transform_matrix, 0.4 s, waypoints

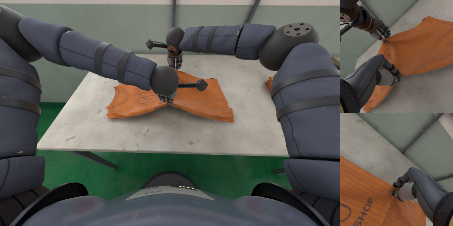R 682 -8 114, 0 0 -100, 100 -2 0, 2, tips 14 35 125, 22 50 126, 4 52 126, -13 48 122, -28 49 109. L 452 -2 114, 1 0 -100, -100 2 -1, 0, tips 14 -38 126, 21 -50 125, 4 -52 125, -13 -47 122, -28 -49 110. Base. Head 0 55. Camera 122 0 493, 57 0 -82, 0 -100 0
right matrix: 0.024 1.000 -0.002 0.682 1.000 -0.024 0.000 -0.008 0.000 -0.002 -1.000 0.114; gripper: 0.002; thumb: 0.014 0.035 0.125; index: 0.022 0.050 0.126; middle: 0.004 0.052 0.126; ring: -0.013 0.048 0.122; little: -0.028 0.049 0.109
left matrix: -0.024 -1.000 0.010 0.452 -1.000 0.024 0.003 -0.002 -0.004 -0.010 -1.000 0.114; gripper: 0.000; thumb: 0.014 -0.038 0.126; index: 0.021 -0.050 0.125; middle: 0.004 -0.052 0.125; ring: -0.013 -0.047 0.122; little: -0.028 -0.049 0.110
base: 0.000 0.000 0.000
head: 0.001 0.961

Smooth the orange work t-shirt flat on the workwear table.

right matrix: 0.025 1.000 0.001 0.684 1.000 -0.025 0.004 -0.007 0.004 0.001 -1.000 0.144; gripper: 0.000; thumb: 0.017 0.056 0.117; index: 0.020 0.038 0.121; middle: 0.005 0.046 0.123; ring: -0.013 0.047 0.121
left matrix: -0.024 -1.000 0.000 0.450 -1.000 0.024 0.007 -0.001 -0.007 0.001 -1.000 0.143; thumb: 0.017 -0.062 0.117; index: 0.020 -0.040 0.121; middle: 0.004 -0.047 0.123; little: -0.028 -0.050 0.109
head: -0.001 0.960
